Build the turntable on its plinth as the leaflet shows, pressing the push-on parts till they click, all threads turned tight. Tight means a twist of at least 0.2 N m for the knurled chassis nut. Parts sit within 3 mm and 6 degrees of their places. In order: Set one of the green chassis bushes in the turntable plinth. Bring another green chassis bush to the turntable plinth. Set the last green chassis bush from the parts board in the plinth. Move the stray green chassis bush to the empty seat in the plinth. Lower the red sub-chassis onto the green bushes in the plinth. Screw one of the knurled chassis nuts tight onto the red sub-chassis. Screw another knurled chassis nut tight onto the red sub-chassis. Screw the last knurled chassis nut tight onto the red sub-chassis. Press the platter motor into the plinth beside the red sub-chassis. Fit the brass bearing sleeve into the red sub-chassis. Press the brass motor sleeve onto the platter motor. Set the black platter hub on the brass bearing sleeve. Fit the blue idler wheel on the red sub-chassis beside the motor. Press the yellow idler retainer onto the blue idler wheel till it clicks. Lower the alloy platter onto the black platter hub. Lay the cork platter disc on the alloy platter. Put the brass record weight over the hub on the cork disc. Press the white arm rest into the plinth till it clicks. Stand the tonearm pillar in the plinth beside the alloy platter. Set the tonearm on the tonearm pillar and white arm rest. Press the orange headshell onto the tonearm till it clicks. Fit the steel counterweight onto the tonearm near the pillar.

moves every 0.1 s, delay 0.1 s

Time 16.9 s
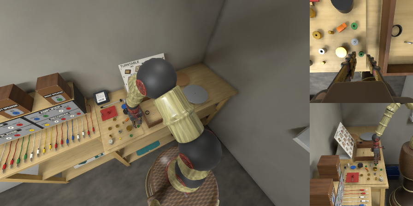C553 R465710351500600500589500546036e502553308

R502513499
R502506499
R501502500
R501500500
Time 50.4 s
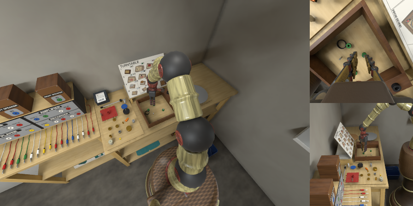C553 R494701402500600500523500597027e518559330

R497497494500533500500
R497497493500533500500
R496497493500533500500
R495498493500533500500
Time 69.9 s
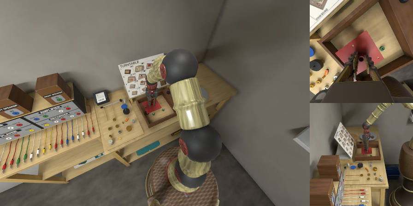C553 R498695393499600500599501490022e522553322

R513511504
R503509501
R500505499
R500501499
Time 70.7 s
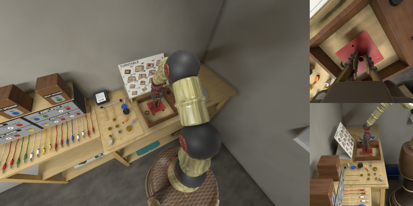C553 R503700395500600500600500490022e523555325

R499499499
R499499499
hold
R500498499
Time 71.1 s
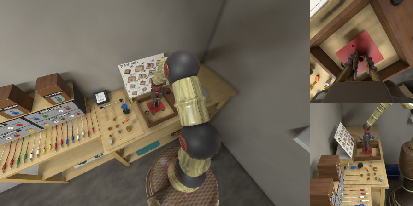C553 R503701394500600500600500490022e522555325

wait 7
R501502499
R501506499
R501507499
R501505499
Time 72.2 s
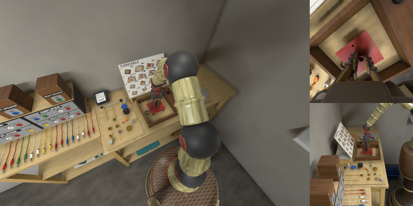C553 R503703394500600500600500490022e522557326

R501503499
R501502499
R501501499
hold
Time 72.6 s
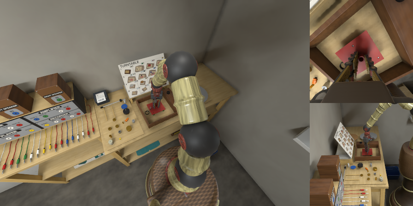C553 R503705394500600500600500490022e522558327

hold
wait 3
R501497499
hold
R501498499
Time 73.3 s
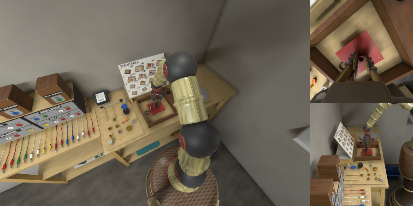C553 R503705394500600500600500490022e522558327

hold
hold
R501502499
R501506499
R500507499
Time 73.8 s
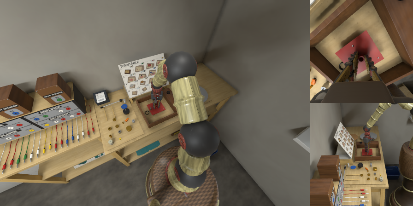C553 R503707394500600500599500490022e522559328

R500504499
R501501499
hold
hold
R500499499500501500518
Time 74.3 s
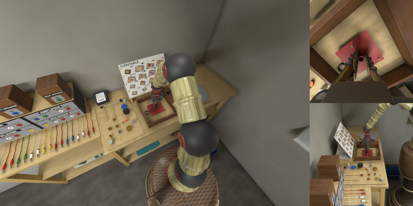C553 R503708394500600500599500490022e522560329

hold
hold
hold
hold
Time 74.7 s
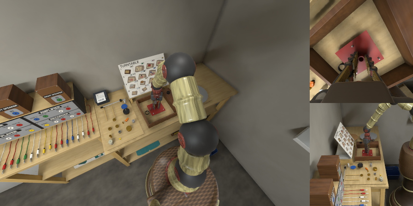C553 R503709394500600500599500489029e521560329

hold
hold
hold
R501497499
R500488499
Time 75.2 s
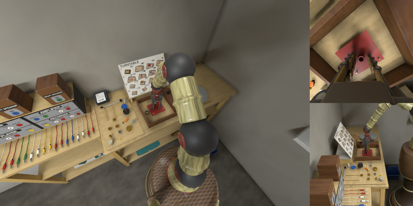C553 R503708394500600500599500489040e521560329

R498477498
R490467494500498501500
R481464489500495500500
R474472487500485500500
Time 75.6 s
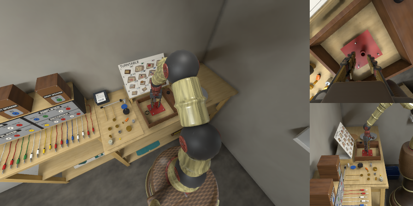C553 R499696392500600500600500493040e521553321

R471484484500474500500
R467495482500468500500
R462499480500467500500
R459503477499468500500
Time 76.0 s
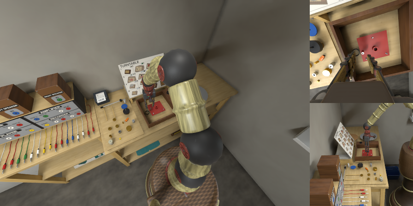C553 R484693385500600501593499536040e515551316

R457505476499468501500
R456506475500468501500
R456505476500468501500
R457505476500468501500
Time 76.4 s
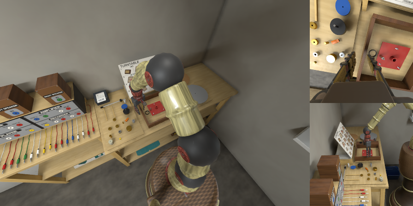C553 R465696374501600500566499575040e506552313

R457505477499468501500
R456505477499468501500
R456505477500468501500
R457505477500468502500
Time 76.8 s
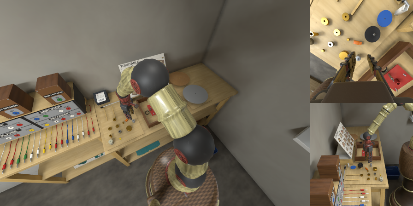C553 R446699364501600500522499597040e496555310

R459505478500468502500
R464506480500468501500
R468507482499470501500
R472509485499477501500
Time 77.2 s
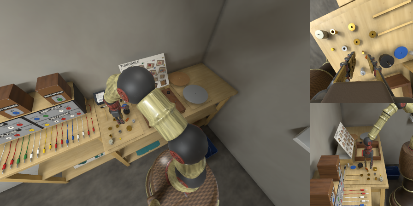C553 R429702355500600500475500597040e487559307

R476510487500485501500
R485511491500493501500
R493510495500498501500
R498507498
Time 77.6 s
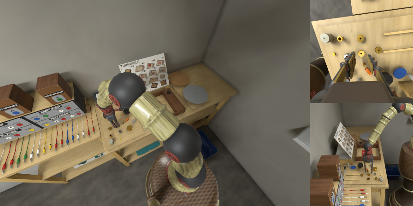C553 R422707351500600500461500592040e481563307

R500503499
R501501499
R502500499
hold
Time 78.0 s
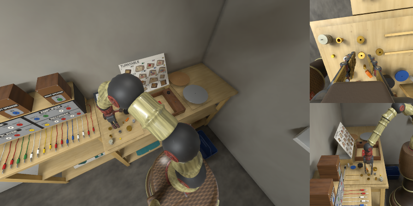C553 R421709351500600500461500592040e480564307

hold
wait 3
R502498500
hold
hold
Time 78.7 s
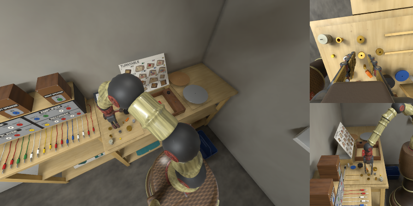C553 R421709351500600500461500592040e480564308

hold
R501504500
R501510500
R501510500
R501506500500500500500
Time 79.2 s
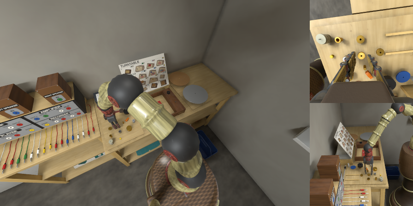C553 R421712351500600500461500592040e479566309

R502502500
R502500499
hold
R501499499
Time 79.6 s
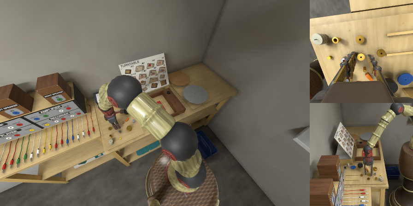C553 R421714351500600500461500592040e479567309

hold
hold
R502498500500500500476
hold
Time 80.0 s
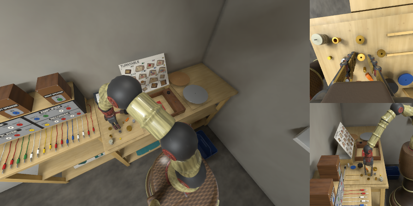C553 R421714351500600500461500592040e479567309

hold
R501498499
hold
hold
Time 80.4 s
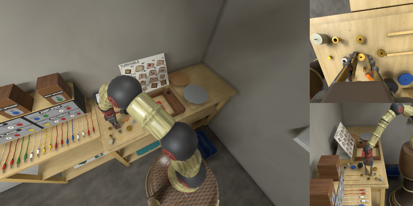C553 R421714351500600500462500592026e478567309

hold
hold
hold
hold
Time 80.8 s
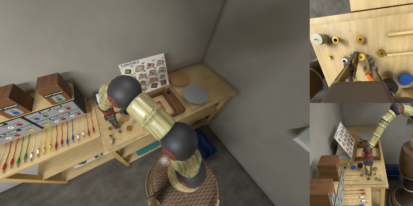C553 R421714351500600500461500592025e478567309

hold
hold
R503488500
R507478502500499500500
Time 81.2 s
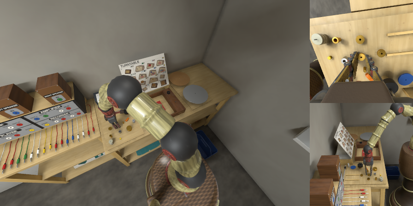C553 R422713351500600500461500592025e479566309

R520471507500496500500
R534471512500492500500
R543477516500487500500
R546484518500484500500
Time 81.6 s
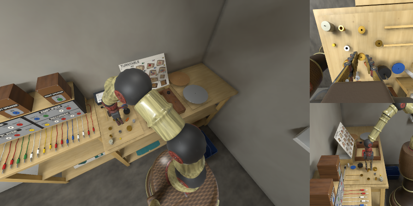C553 R434702356499600500451499587025e490557308

R547490519500484499500
R547492519500484499500
R548493518500484499500
R549493518500485499500
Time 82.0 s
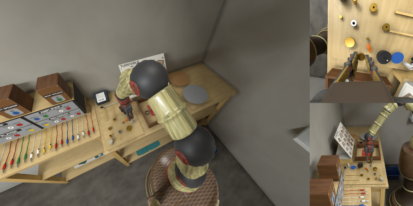C553 R454698365499600500431500573025e501553310

R549493518500485499500
R549493518500485499500
R549493519501485500500
R549493519501485500500
